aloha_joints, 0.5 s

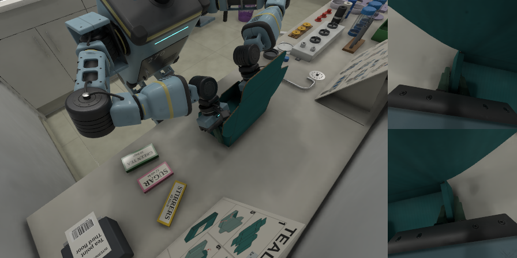R joints 130 34 -103 113 -118 75 -96, 562 -123 19, 46 0 -89, 0 -100 0, 9. L joints 137 28 -110 111 -114 72 -91, 558 108 19, 45 4 -89, 1 -100 -4, 14. Torso joints 267. Base. Camera 773 -435 595, -45 38 -81, 70 71 -5
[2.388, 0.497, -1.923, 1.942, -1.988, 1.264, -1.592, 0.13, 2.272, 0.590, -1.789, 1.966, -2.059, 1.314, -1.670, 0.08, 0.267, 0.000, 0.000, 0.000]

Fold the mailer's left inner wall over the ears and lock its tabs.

[2.499, 0.524, -1.880, 2.026, -1.881, 1.340, -1.590, 0.27, 2.374, 0.621, -1.725, 2.057, -1.932, 1.410, -1.664, 0.27, 0.265, 0.000, 0.000, 0.000]
